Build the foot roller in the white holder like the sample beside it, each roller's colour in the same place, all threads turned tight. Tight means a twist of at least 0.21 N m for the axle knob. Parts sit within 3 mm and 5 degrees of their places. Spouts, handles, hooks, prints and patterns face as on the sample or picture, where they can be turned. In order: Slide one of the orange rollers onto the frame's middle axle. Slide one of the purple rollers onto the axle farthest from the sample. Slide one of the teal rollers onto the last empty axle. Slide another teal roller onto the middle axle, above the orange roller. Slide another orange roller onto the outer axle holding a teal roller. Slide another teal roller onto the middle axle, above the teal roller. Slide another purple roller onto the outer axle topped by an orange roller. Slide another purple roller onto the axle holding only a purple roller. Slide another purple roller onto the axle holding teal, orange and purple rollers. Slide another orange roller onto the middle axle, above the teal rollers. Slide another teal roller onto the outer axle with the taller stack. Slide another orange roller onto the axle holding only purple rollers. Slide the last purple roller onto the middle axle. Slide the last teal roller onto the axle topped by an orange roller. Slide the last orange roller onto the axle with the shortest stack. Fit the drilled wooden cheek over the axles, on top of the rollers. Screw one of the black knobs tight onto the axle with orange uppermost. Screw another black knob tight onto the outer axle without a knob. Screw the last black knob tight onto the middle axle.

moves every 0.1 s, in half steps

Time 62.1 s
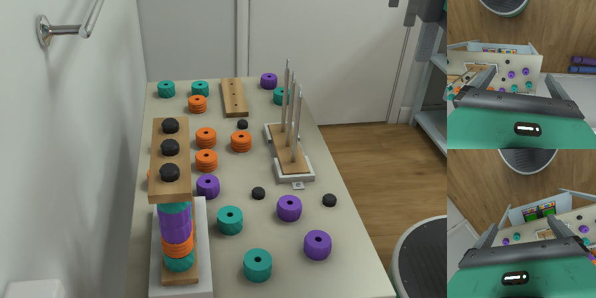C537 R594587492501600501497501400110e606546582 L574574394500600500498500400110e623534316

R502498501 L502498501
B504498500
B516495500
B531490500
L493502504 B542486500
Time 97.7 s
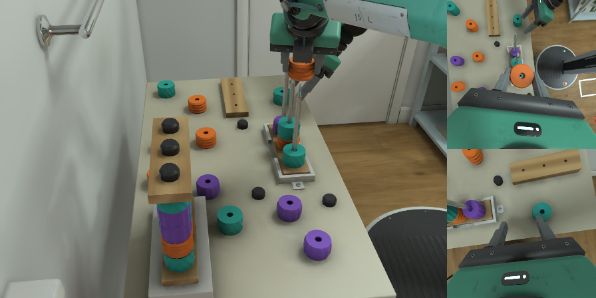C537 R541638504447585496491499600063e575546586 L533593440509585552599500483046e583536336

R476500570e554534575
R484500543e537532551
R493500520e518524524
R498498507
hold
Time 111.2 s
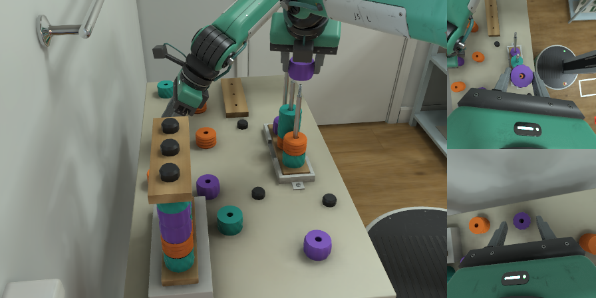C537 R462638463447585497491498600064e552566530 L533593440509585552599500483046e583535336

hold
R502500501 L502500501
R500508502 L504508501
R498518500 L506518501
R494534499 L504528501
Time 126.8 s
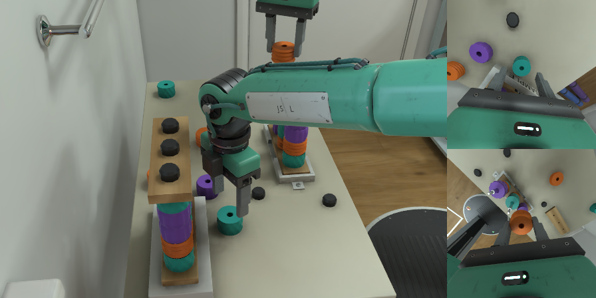C537 R527594462500600501409499542046e563530547 L500638397500600499558499418064e570552344

R510498491 L502506501
R518498481 L502518501
R522498474 L500534502
R524498473 L500544502
R518500481 L502538501
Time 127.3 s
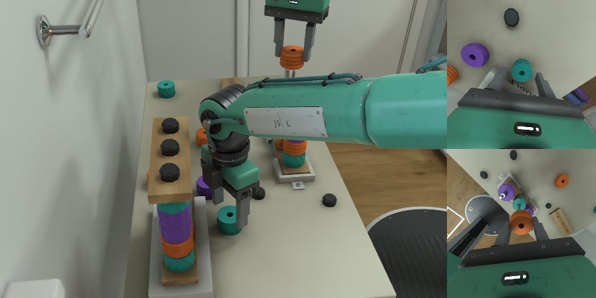C537 R530594457499600501409499542046e562530543 L499644396500600499558499418064e569555344

R512506489 L502526501
R507516496 L500514502
R504528501 L500508502500500500460e492502510
R503534503 L502502501500500500460
R502534501e493514496 L502500501500500502460
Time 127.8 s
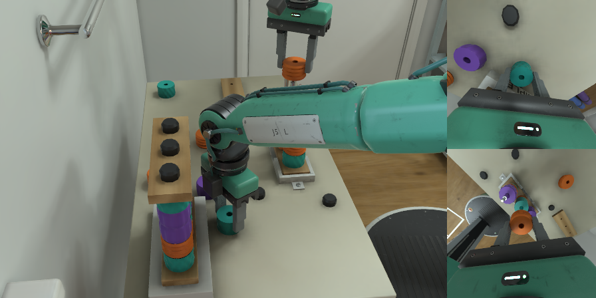C537 R532601456500600501409499542046e561532542 L499649397500600499558499418046e568557345

R502526501 L502498501500500502490
R502516501 L502498501500500500490
R500508502 L502498501500500500490
hold
hold
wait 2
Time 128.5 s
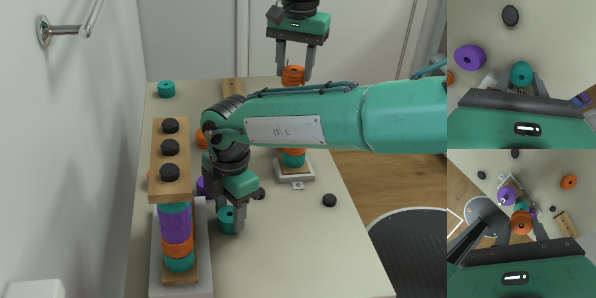C537 R531604456499600501409499542046e560533542 L499649397500600500558500418046e568557345

hold
R502510501
R502528501
R502552501
R503566503
R502558501
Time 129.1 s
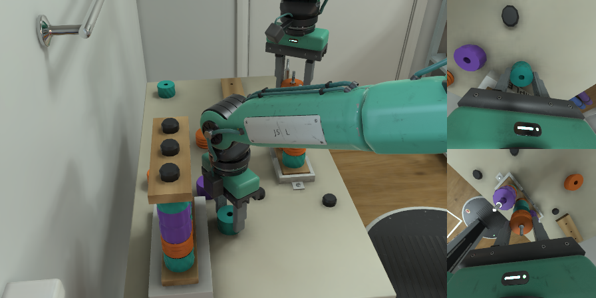C537 R532614456500600501409499542046e559538541 L499649397500600500558500418046e568557345

R502540501
R502520501
R503508503500500500518
hold
R500500502
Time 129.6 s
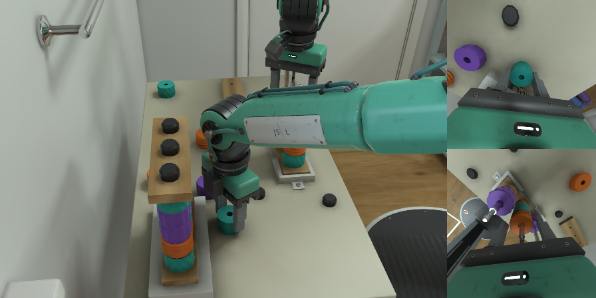C537 R532620456500600501409499542064e558541541 L499649397500600500558500418046e568557345

hold
R502496501
R502482501
R500466500498500500500
R489446497493504504500
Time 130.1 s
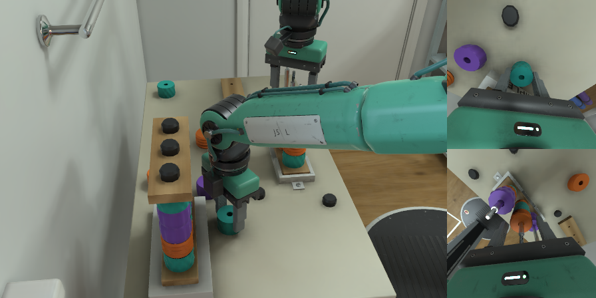C537 R531618456500600501409499542064e558540541 L499649397500600500558500418046e568557345

R475430492485506508500e512474516
R453424485480508511500
R433432477476508512500
R413464472474508512500
R404500468477508514500 L500496502
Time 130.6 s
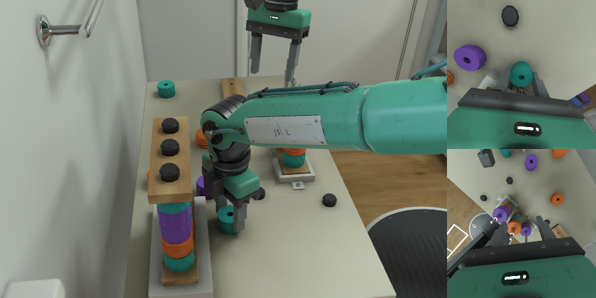C537 R517601451490598484412499548064e559537544 L500649397500600500558500418046e568557345

R402530469477510514500 L502482501
R406546468477510514500 L506460507
R412556470475510516500 L518432522
R417562471476508518500 L532410539e509454502
R418566475478508518500 L543400551
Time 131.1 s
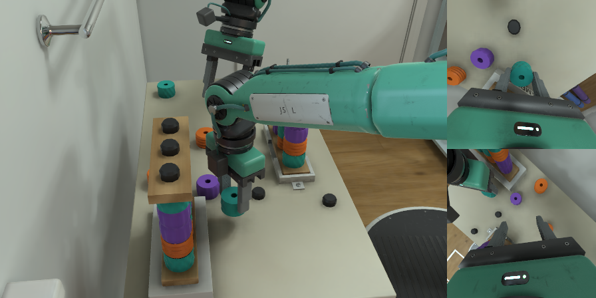C537 R493613443476591466417499555064e555551540 L502637400499600500558500418046e570551344

R418570475477508516500 L547402556
R419570472477510516500 L549408558
R419570472478510518500 L549408558500500498500e506454515
R423568473478510518500 L550408562e505448521
R430564476480508517500 L553408563e502450526
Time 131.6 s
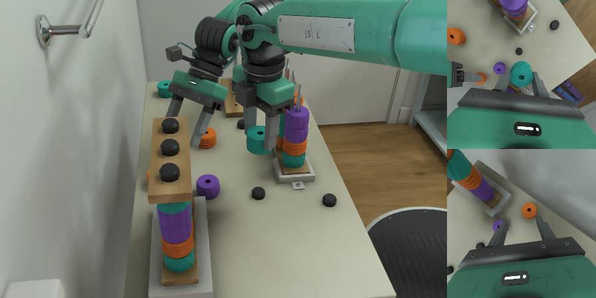C537 R471631436461578452421498562064e552571531 L514613415499600500558500418046e574537346

R448546482485506514500 L555414567e502454526
R466530488490504511500 L558420570
R486512495 L562430575
L561444574
R502498501 L550464562
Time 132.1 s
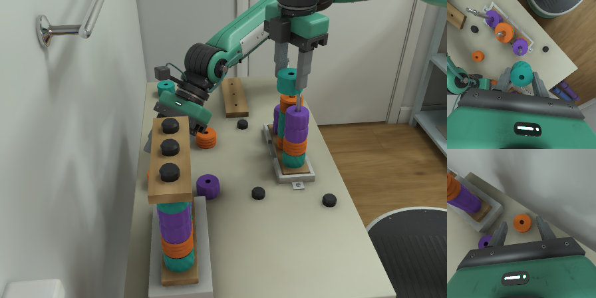C537 R463638433454571447423498564064e553579526 L529594433499600499558500418046e574526353

L535482543
L518494522e496490516
hold
L502498501
hold
